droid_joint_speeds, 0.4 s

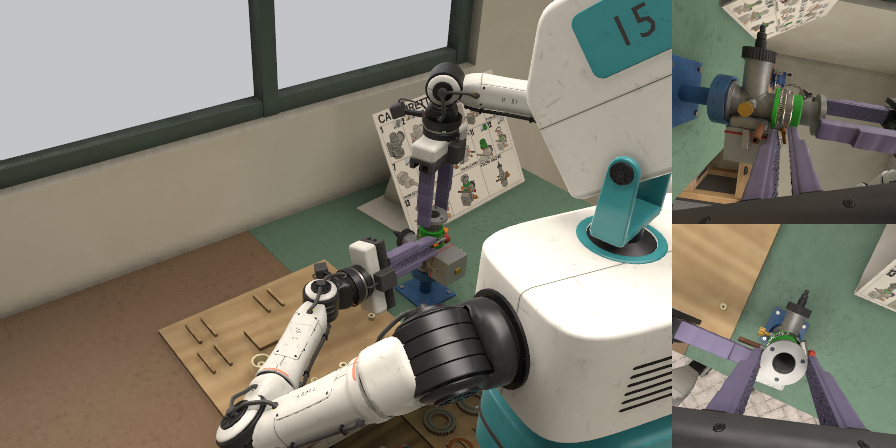R joints 103 6 -94 60 -77 94 -159, 544 -24 197, 0 0 -100, 55 -83 0, 57. L joints 30 40 -47 97 -44 32 20, 504 1 148, 30 -95 0, 30 10 95, 12. Torso joints 389. Base. Camera -437 557 914, 78 -30 -55, -36 -93 1

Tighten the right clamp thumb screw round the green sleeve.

[0.00, 0.00, 0.00, 0.00, 0.00, 0.00, 0.00, 0.63, 0.00, 0.00, 0.00, 0.00, 0.00, 0.00, 0.00, 1.00, 0.000, 0.000, 0.000, 0.000]
